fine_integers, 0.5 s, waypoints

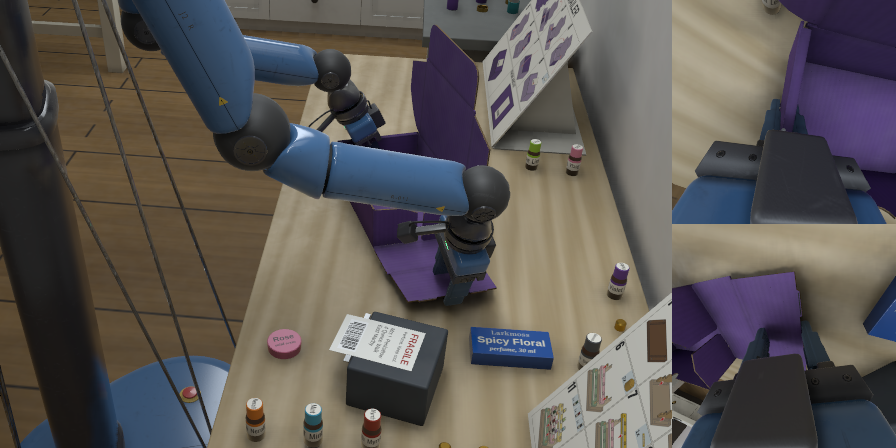R 509 -220 33, -1 31 -95, 4 -95 -31, 47. L 492 162 24, 44 -1 -90, 5 -100 4, 13. Base. Camera 123 -1149 851, 17 79 -58, 98 -20 2
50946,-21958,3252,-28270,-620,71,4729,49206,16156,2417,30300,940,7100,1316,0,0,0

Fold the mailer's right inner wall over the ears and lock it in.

50689,-16717,11579,-27297,-571,175,4543,49300,16003,1879,30522,841,7707,0,-2,15,11
